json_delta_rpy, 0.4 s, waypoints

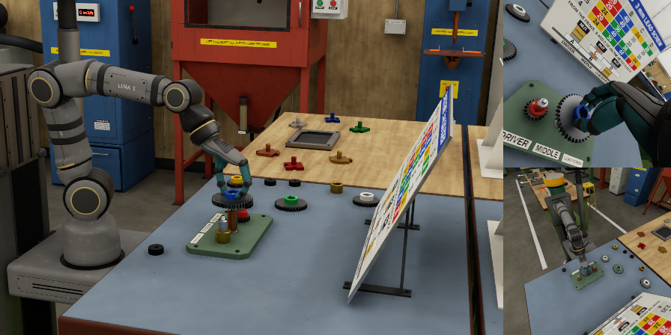R 425 -79 98, 0 1 -100, 98 -21 0, 23, tips 13 22 104, 21 57 105, 5 57 105. Base. Camera 818 -1370 558, -25 92 -29, 96 27 1

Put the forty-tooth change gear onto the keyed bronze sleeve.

{"arm": {"position": {"x": -2.1, "y": 0.3, "z": -4.5}, "rotation": {"roll": 0.0, "pitch": 0.2, "yaw": 0.0}, "grip": 0.10, "thumb": {"thumb_x": 2.9, "thumb_y": 25.3, "thumb_z": -9.1}, "index": {"index_x": -2.5, "index_y": -13.2, "index_z": -3.9}, "middle": {"middle_x": -0.3, "middle_y": -11.9, "middle_z": -4.5}}, "base": {"forward": 0.3, "left": -0.4, "turn_left": 0.0}}
